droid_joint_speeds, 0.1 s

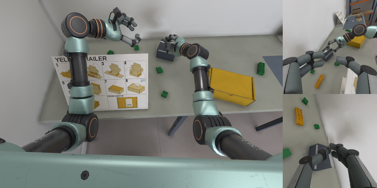R joints 29 -2 73 34 -46 -14, 756 -119 179, 79 43 -43, 54 -19 82, 0, tips 0 -5 144, 12 5 146, -12 10 146. L joints 29 -5 105 45 -86 33, 618 37 346, 50 -76 -41, -86 -41 -30, 27, tips 0 23 130, 12 -21 131, -12 -21 131. Torso joints 702. Base. Head 2 60. Camera 120 2 707, 50 2 -87, 3 -100 0

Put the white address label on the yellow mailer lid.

[0.00, 0.00, 0.01, 0.00, 0.00, 0.00, 1.00, 0.000, 0.000, 0.000, 0.000, 0.000, 0.000, 0.000, 0.000, 0.000, 0.00, 0.00, 0.01, 0.00, 0.00, 0.00, 0.79, 0.000, 0.000, 0.000, 0.000, 0.000, 0.000, 0.000, 0.000, 0.000, 0.000, 0.000, 0.000, 0.00, 0.00, 0.00]
